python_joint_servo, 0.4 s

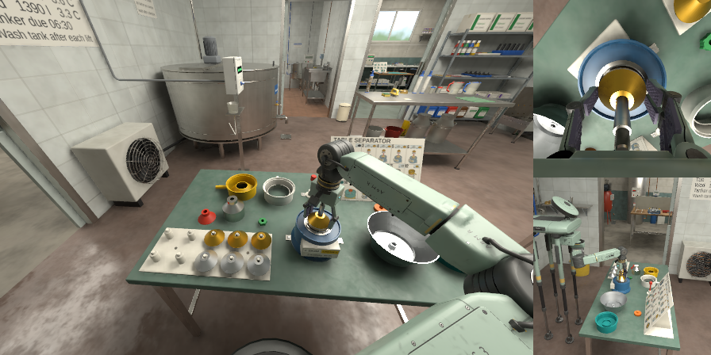R joints 74 99 -81 108 -78 96 -104, 668 -149 119, 0 0 -100, 64 76 0, 74. Torso joints 606. Base. Camera 244 5 586, 81 5 -58, 6 -100 0
arm.servo_j([1.289, 1.733, -1.410, 1.893, -1.365, 1.670, -1.813])
arm.gripper.move(0.074)
torso.move(0.606)
base.move(0.000, 0.000, 0.000)

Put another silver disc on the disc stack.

arm.gripper.move(0.086)
